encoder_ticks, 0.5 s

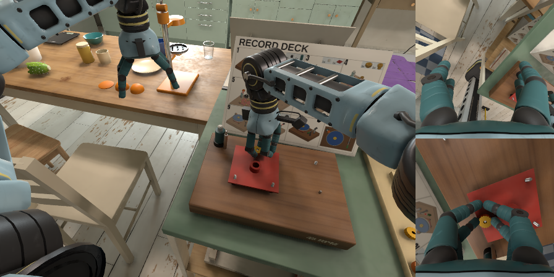R joints 104 -18 -114 43 -65 92 63, 507 64 83, -2 -20 -98, -99 13 0, 0, tips 19 -11 129, 19 5 127, -19 18 131, -19 -17 131. L joints 126 65 -108 90 -76 105 -20, 468 379 215, -1 1 -100, 71 -70 -1, 112, tips 19 66 131, 19 -66 131, -19 -66 131, -19 66 131. Torso joints 651. Base. Camera 126 38 492, 62 31 -72, 45 -89 0
3233,1845,752,2536,1303,3097,2766,0,19,-11,129,19,5,127,-19,18,131,-19,-17,131,3480,2789,817,3074,1189,3241,1818,112,19,66,131,19,-66,131,-19,-66,131,-19,66,131,651,0,0,2048

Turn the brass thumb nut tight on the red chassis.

3229,1836,752,2517,1310,3107,2805,0,19,-7,127,19,1,124,-19,-1,123,-19,0,123,3479,2789,817,3073,1189,3240,1817,112,19,66,131,19,-66,131,-19,-66,131,-19,66,131,651,0,0,2048
